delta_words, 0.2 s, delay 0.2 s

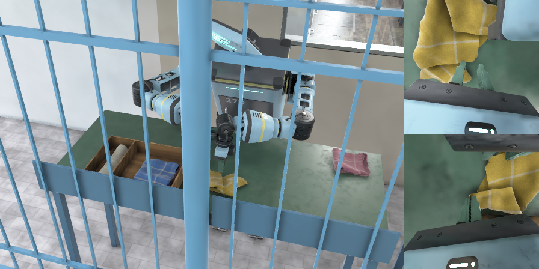R 6 1131 1432, 13 99 -4, -1 -4 -100, 2. L 83 1125 1368, -4 100 1, 24 0 97, 28. Base. Camera 1170, 0 58 82, 100 0 0

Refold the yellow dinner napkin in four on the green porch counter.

R right 0 tipaway 0 close 2 L right 1 down 6 away 2 open 8 B500500500
